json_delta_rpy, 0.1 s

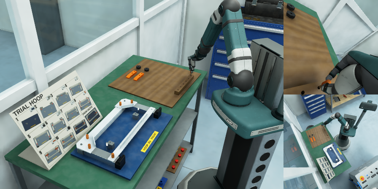R 19 -536 898, 0 0 -100, -10 -99 0, 1, tips 15 35 124, 16 58 125, 7 44 65. Base. Camera 817 875 1746, -25 -80 -55, -95 30 1

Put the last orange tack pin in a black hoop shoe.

{"arm": {"position": {"x": 13.5, "y": 1.6, "z": 13.1}, "rotation": {"roll": -0.1, "pitch": -0.1, "yaw": 1.5}, "grip": 0.00}}
